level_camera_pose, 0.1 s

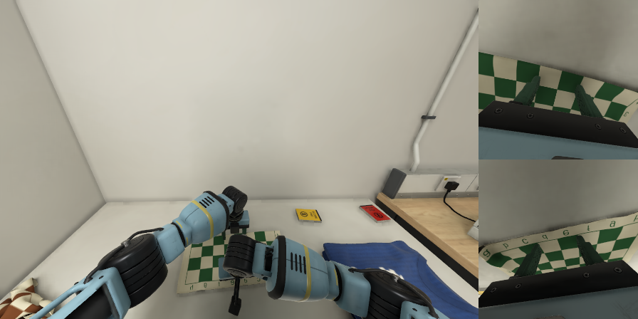R -4 557 310, -3 95 32, -99 1 -11, 69. L -22 560 462, -2 99 11, 99 1 10, 69. Base. Head 0 25. Camera 1441, 0 42 91, 100 0 0
R499639328497595532401501489069 L495640365498599511599501510069 B500500500 E500500

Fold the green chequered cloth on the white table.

R499641328 L495642365 E500501
